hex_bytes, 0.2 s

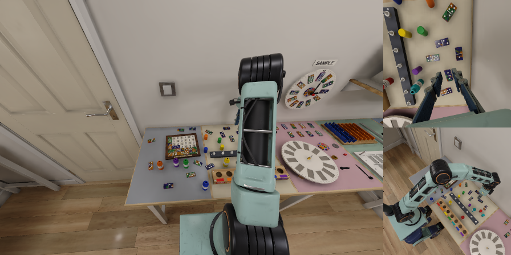R 301 567 594, -1 100 -1, -26 1 97, 31. Base. Head -3 45. Camera 1500, 0 71 71, 100 0 0

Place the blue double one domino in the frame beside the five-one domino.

6E67DC9097F08077E5C59800800800800800
